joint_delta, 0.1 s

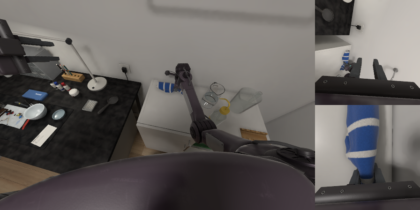R joints 32 -1 -3 67 7 -89 -74, 645 -211 372, 18 -1 -98, 92 -34 17, 26. L joints 92 97 -52 131 -63 13 36, 471 283 797, 76 -38 -53, 57 0 82, 29. Torso joints 731. Base. Camera 125 -6 979, 54 -6 -84, -11 -99 0

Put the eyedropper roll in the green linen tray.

R441518463583512547516498 L500499500500500499500500 B500500500
